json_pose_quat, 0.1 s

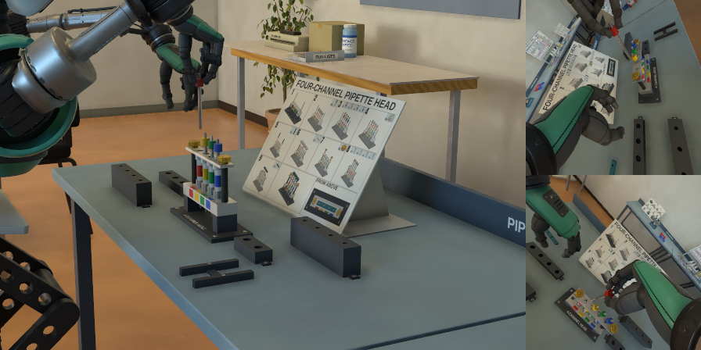R 467 43 304, 1 0 -100, 97 25 1, 10, tips 15 32 125, 24 57 126, 6 57 126, -10 41 62, -21 40 56. L 489 220 220, 0 0 -100, -49 87 0, 37, tips 15 -21 124, 24 -73 125, 6 -73 125, -10 -40 66, -21 -39 60. Base. Camera -206 -1621 548, 43 87 -24, 90 -44 0
{"right": {"position": [0.467, 0.043, 0.304], "rotation": [0.001, 0.613, 0.790, 0.004], "gripper": 0.010, "thumb": [0.015, 0.032, 0.125], "index": [0.024, 0.057, 0.126], "middle": [0.006, 0.057, 0.126], "ring": [-0.010, 0.041, 0.062], "little": [-0.021, 0.040, 0.056]}, "left": {"position": [0.489, 0.220, 0.220], "rotation": [0.000, 0.253, -0.968, -0.001], "gripper": 0.037, "thumb": [0.015, -0.021, 0.124], "index": [0.024, -0.073, 0.125], "middle": [0.006, -0.073, 0.125], "ring": [-0.010, -0.040, 0.066], "little": [-0.021, -0.039, 0.060]}, "base": [0.000, 0.000, 0.000]}

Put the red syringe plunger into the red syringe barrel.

{"right": {"position": [0.466, 0.048, 0.276], "rotation": [-0.001, 0.610, 0.792, 0.007], "gripper": 0.000, "thumb": [0.016, 0.038, 0.123], "index": [0.024, 0.055, 0.125], "middle": [0.006, 0.054, 0.125], "ring": [-0.010, 0.041, 0.061]}, "left": {"thumb": [0.016, -0.021, 0.125], "middle": [0.006, -0.072, 0.125]}}
